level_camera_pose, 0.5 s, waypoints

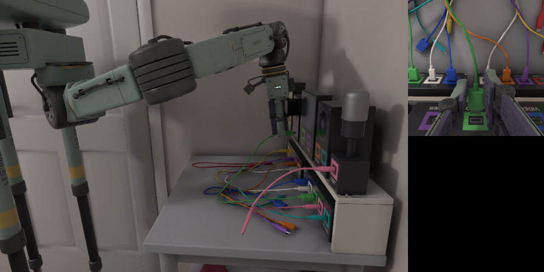R 207 178 709, 14 99 -2, 13 0 99, 19. Base. Camera 350, -1 26 97, 100 4 0
R552544427514599498513500599019 B500500500

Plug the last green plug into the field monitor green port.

R553546427514599498513500599000
